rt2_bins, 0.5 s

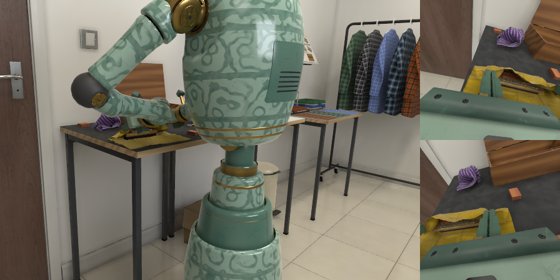R 415 -9 855, 91 1 -41, 1 -100 0, 2. L 414 164 855, 91 0 -41, 0 -100 0, 1. Base. Camera -625 868 1094, 64 -73 -22, -75 -67 4

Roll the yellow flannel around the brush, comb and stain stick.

0 126 128 126 128 124 128 248 126 128 126 128 123 128 249 128 128 128
